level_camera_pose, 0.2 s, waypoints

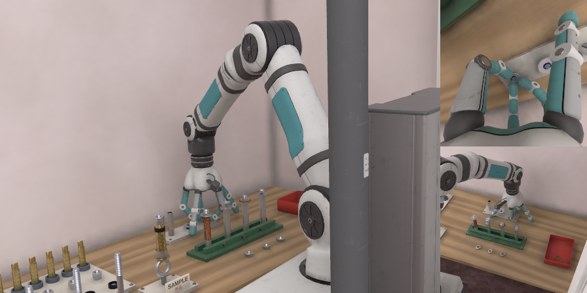R -65 498 1440, 0 100 0, -82 0 57, 17, tips 0 -16 133, 100 -32 140, 10 13 133, -10 13 133, -99 -32 140. Camera 1337, -1 20 98, 100 5 0
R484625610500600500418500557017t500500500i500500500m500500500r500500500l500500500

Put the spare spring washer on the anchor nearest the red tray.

R484623610500600500418500557002t500505497m497497498r503497498l506502503
